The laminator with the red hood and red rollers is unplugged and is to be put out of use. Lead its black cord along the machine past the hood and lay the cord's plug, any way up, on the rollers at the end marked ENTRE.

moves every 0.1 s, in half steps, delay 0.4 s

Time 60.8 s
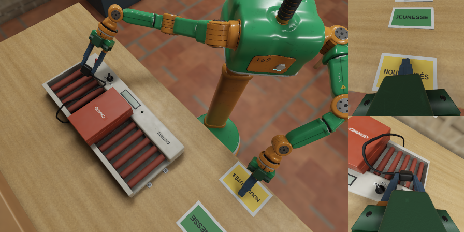C564 R422693392447567449418476553039e504663422 L565722279459575448421500562000e629650330

L493496491
L493496493
L493498495
L496500496
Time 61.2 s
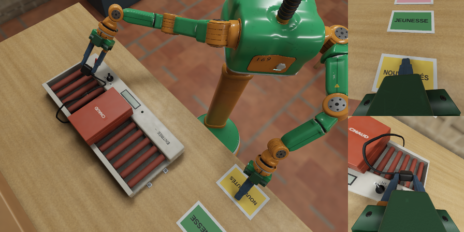C564 R422693392447567449418476553039e504663422 L562722277459575448421500562000e624651331

L498500498
hold
hold
hold
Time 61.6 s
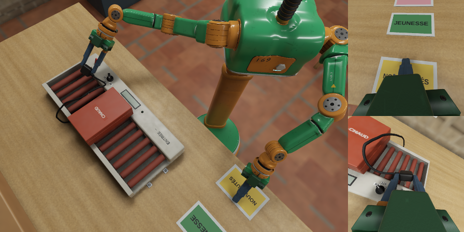C564 R422693392447567449418476553039e504663422 L560722275459575448421500562000e622651331

L517484515
L533472531
L551476550500500500500
L564490561
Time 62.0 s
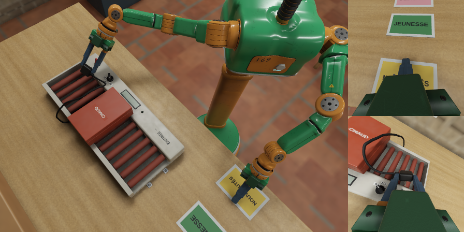C564 R422693392447567449418476553039e504663422 L560722274459575448421500562000e621651331

L566496564
L562500563
L546506548
L531514531
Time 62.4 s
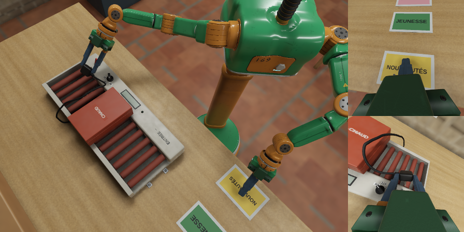C564 R422693392447567449418476553039e504663422 L569718283459575448421500562000e636646330

L518522516
L509524509
L504516504
hold
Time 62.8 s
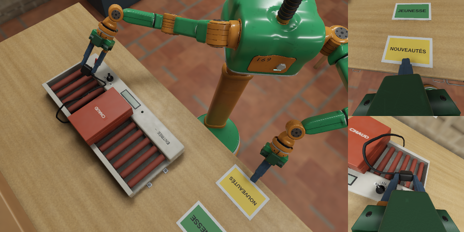C564 R422693392447567449418476553039e504663422 L579718293459575448421500562000e647647332

hold
hold
hold
L502500502
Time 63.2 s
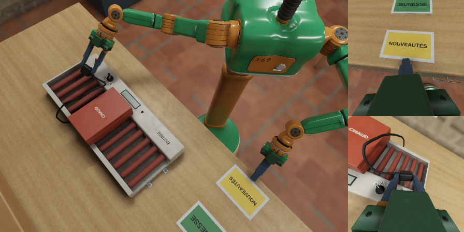C564 R422693392447567449418476553039e504663422 L580722294459575448421500562000e648650333

L504500500
hold
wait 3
L500504500
hold
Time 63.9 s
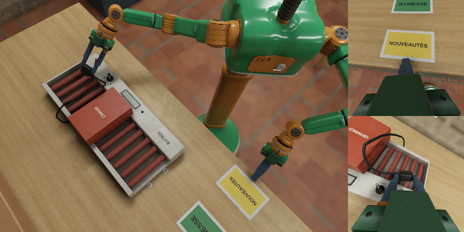C564 R422693392447567449418476553039e504663422 L580722293459575448421500562000e648650333

L500504500
L500502500
L498502498
L495504494
L493504491
L491502489
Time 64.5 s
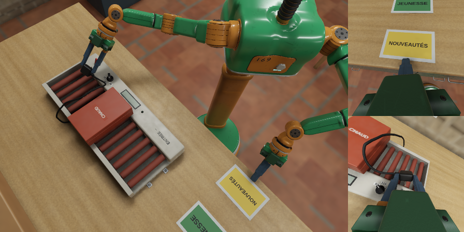C564 R422693392447567449418476553039e504663422 L580722293459575448421500562000e647650333

L489500487
L489498487
L493498489
L493498491
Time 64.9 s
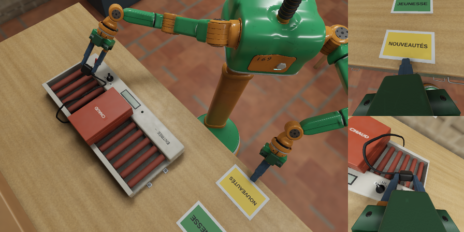C564 R423693393447567448418476553039e504663422 L579722293459575448421500562000e645650332

L493496491
L491496491
L489498489
L489500489
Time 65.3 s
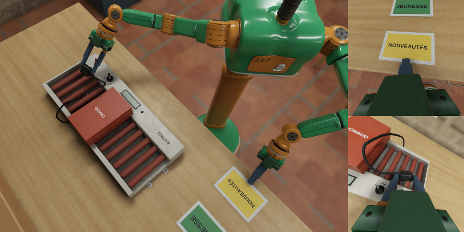C564 R422693392447567449418476553039e504663422 L576722290459575448421500562000e643650331

L489500489
L489500489
L489502489
L491502491
